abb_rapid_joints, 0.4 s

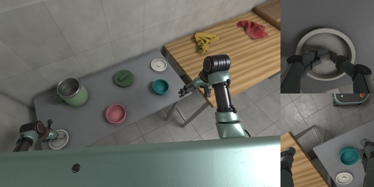R joints 6 16 106 17 -111 -85, 437 -311 1013, 0 0 -100, 0 100 0, 126, tips 0 -75 146, 12 74 147, -12 74 147. L joints -12 32 68 37 -59 77, 293 488 779, 0 0 -100, 0 -100 0, 9, tips 0 13 145, 12 -8 145, -12 -18 146. Torso joints 916. Base. Camera 116 -4 1658, 46 -3 -89, -6 -100 0
T_ROB_R: MoveAbsJ [5.8,16.1,105.8,17.3,-111.0,-85.3], vmax, fine, tool0;
T_ROB_R: g_MoveTo 126.1;
T_ROB_R: Set_thumb [0.0,-74.9,145.6];
T_ROB_R: Set_index [11.5,73.6,146.7];
T_ROB_R: Set_middle [-11.5,73.6,146.7];
T_ROB_L: MoveAbsJ [-12.0,32.3,67.6,37.2,-59.4,76.7], vmax, fine, tool0;
T_ROB_L: g_MoveTo 9.3;
T_ROB_L: Set_thumb [0.0,13.3,144.6];
T_ROB_L: Set_index [11.5,-7.8,144.5];
T_ROB_L: Set_middle [-11.5,-18.4,146.0];
Set_torso [916.2];
Set_base [0.0,0.0,0.0];

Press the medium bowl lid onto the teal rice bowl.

T_ROB_R: MoveAbsJ [5.7,16.1,105.9,17.3,-111.0,-85.3], vmax, fine, tool0;
T_ROB_L: MoveAbsJ [-13.1,33.2,69.9,37.7,-60.4,77.8], vmax, fine, tool0;
T_ROB_L: g_MoveTo 0.0;
T_ROB_L: Set_thumb [0.0,-17.0,126.4];
T_ROB_L: Set_index [11.5,9.2,135.5];
T_ROB_L: Set_middle [-11.5,8.2,134.5];
